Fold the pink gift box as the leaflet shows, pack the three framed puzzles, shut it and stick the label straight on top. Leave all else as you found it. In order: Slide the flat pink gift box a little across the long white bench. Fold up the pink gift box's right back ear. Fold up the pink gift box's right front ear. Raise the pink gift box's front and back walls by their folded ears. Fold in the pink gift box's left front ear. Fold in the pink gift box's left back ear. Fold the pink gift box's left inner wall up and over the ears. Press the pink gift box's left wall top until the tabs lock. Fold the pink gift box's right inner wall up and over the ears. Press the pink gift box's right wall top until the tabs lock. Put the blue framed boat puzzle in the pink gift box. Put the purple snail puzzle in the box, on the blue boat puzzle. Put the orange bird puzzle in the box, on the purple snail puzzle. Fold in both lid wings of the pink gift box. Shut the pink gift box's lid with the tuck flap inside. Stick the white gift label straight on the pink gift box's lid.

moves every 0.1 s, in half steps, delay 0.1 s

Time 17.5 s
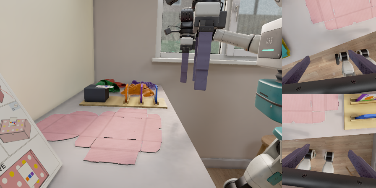C513 R545533461500600500524500597128e588475522 L533523368500600500524500597128e580450309

hold
R500494500 L500494500
R500480500e500482500 L500480500e500482500
R500466500e500464500 L500464500e500464500
R500460500e500456500 L500460500e500456500
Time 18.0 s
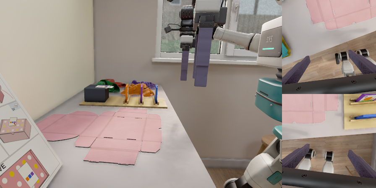C513 R545530461500600500524500597128e588474522 L533520368500600500524500597128e580448309

R500464500e500462500 L500466500e498462500
R500476500e500476500 L500476500e498474500
L500492500
hold
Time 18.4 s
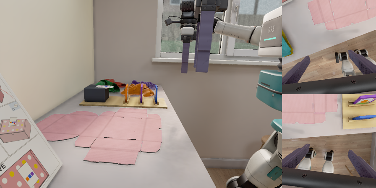C513 R545523461500600500524500597128e588466522 L533513368500600500524500597128e579440309

hold
hold
hold
B502500509
B505500525
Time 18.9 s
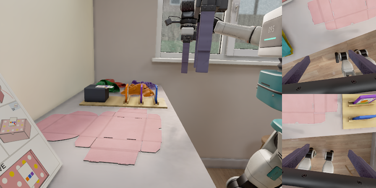C513 R545523461500600500524500597128e588466522 L533513367500600500524500597128e579440309

R498500498 L500500498 B507500543
B509501555
L501500496 B511501560
R500500498 B511500557
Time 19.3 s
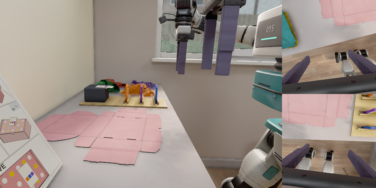C513 R536523447500600500510500599128e573466515 L537513353500600500510500599128e589440303

B508500547
R500500502 B505500532
L502498502 B502500514
R499500504 L499500504
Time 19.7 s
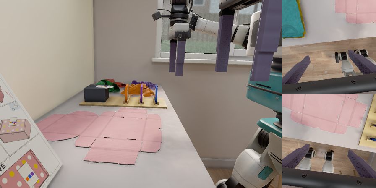C513 R530523434500600500498500600128e555466504 L542513340500600500498500600128e603440296

hold
hold
hold
hold
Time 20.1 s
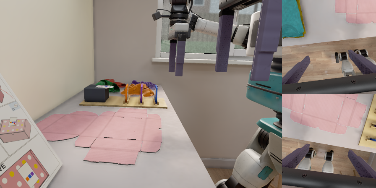C513 R530523435500600500498500600128e555466505 L542513341500600500498500600128e603440297

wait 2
R502502496498502500500
R505504491496504498500
R512506481491508493500
R520510470487514488500e499508504
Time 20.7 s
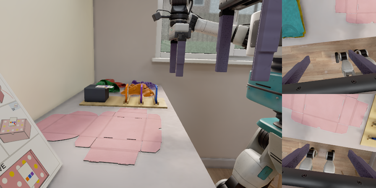C513 R531524433501600498500502600128e555466505 L542513341500600500498500600128e603440297

R527512463482520486500e501506506
R532512452478526481500e499514506
R540510443475532475500e499520508
R545504435474538470500e499522508
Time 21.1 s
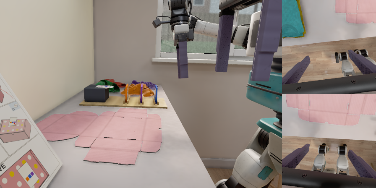C513 R537526424512598482518515597128e555468506 L542513341500600500498500600128e603440297

R548498427471544462500e500524512
R548488421469548456500e500526512
R545478419470554448500e500530512
R539464416472560438500e502532514
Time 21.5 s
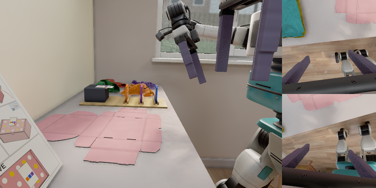C513 R547525408529585455555524580128e555473507 L542513341500600500498500600128e603440297

R529452415473564430500e502538514
R514444419474568420500e506538519
R495436425475570410500e508536519
R474434436478570402500
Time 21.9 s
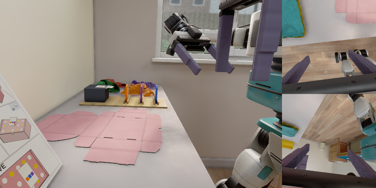C513 R552516392537558428589499546128e555480510 L542513341500600500498500600128e603440297

R450436447481570395500
R428444461482570387500
R406458476481570379500
R388478494479570376500
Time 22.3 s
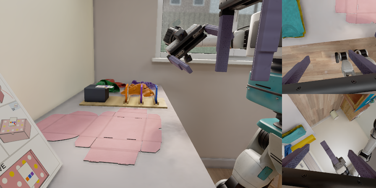C513 R540501379518516403566425500128e557488513 L542513341500600500498500600128e603441297

R375500512479570376500
R367522529479568378500
R361542545479570382500
R353560560480572391500
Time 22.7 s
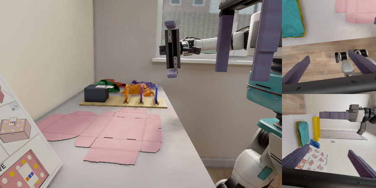C513 R512503383474504404477403502128e560495517 L542513341500600500498500600128e603441297

R353572574482574401500
R362578583487574412500
R384578588492570422500
R410578589493566429500
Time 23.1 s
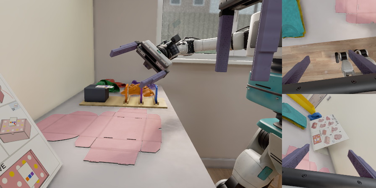C513 R482519400436527428429442541128e559495516 L542513341500600500498500600128e603441297

R436576589494562433500
R461574586498558435500
R486568579500554437500e487470478
R507562573499552441500e488470480
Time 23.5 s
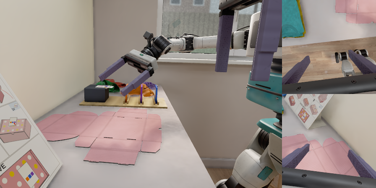C513 R470535419432559457436480574128e556492512 L542513341500600500498500600128e603441297

R522552565499548445500e490474483
R534544563501546448500e490474485
R541528558504542452500e494474485 Le500500500
R546516554505540458500e495476489 Le500500500
